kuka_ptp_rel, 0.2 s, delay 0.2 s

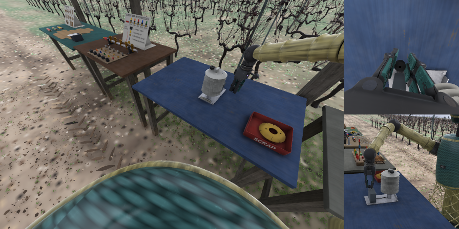R joints 119 19 43 77 -52 -65 -20, 891 -112 68, 0 0 -100, -85 52 0, 26. Torso joints 512. Base. Camera 122 30 557, 60 26 -76, 40 -92 0

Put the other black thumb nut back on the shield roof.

PTP_REL {A1 2.80, A2 -0.20, A3 1.00, A4 -0.11, A5 1.50, A6 -2.95, A7 0.11}
GRIP(17.6)
